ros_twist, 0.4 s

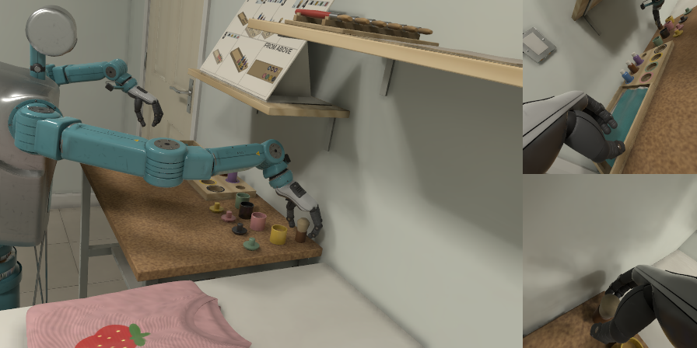R 735 -465 40, 23 11 -97, 43 -90 0, 50, tips 15 14 124, 21 79 126, 4 79 125. L 526 288 122, 15 -9 -98, -85 49 -18, 23, tips 15 -28 124, 21 -65 125, 4 -66 125. Base. Camera 13 -1403 563, 49 81 -32, 87 -47 15

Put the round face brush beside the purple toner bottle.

right_twist: {linear: {x: 0.000, y: 0.001, z: -0.008}, angular: {x: 0.00, y: 0.00, z: 0.00}}
right_gripper: {position: 0.048}
right_thumb: {thumb_x: 0.000, thumb_y: 0.007, thumb_z: 0.000}
right_index: {index_x: 0.000, index_y: -0.006, index_z: 0.000}
right_middle: {middle_x: 0.000, middle_y: -0.006, middle_z: 0.000}
left_twist: {linear: {x: 0.000, y: 0.000, z: 0.000}, angular: {x: 0.00, y: 0.00, z: 0.00}}
left_gripper: {position: 0.023}
left_thumb: {thumb_x: 0.000, thumb_y: 0.000, thumb_z: 0.000}
left_index: {index_x: 0.000, index_y: 0.000, index_z: 0.000}
left_middle: {middle_x: 0.000, middle_y: 0.000, middle_z: 0.000}
cmd_vel: {linear: {x: 0.000, y: 0.000}, angular: {z: 0.000}}
